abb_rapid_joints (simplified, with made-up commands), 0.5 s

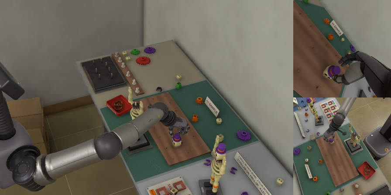R joints 118 28 46 64 -81 -48 46, 679 -191 73, 0 0 -100, 98 -19 0, 34, tips 12 16 104, 20 63 106, 6 62 105, -8 34 55. Torso joints 617. Base. Camera -61 -1037 1245, 43 62 -66, 83 -56 1
MoveAbsJ [117.5,28.3,46.4,64.5,-81.1,-47.6,46.2], v10, fine, tool0;
g_MoveTo 34.3;
Set_thumb [12.4,15.6,104.4];
Set_index [20.3,62.8,105.5];
Set_middle [5.6,62.2,104.9];
Set_ring [-8.4,33.7,55.1];
Set_torso [616.7];
Set_base [0.0,0.0,0.0];

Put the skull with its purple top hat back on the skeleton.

MoveAbsJ [116.5,28.3,45.1,65.6,-82.1,-45.4,48.0], v40, fine, tool0;
g_MoveTo 32.5;
Set_thumb [12.4,17.6,104.4];
Set_index [20.3,60.2,105.5];
Set_middle [5.6,60.2,104.9];
Set_ring [-8.4,34.0,54.9];
Set_base [0.1,0.2,0.0];
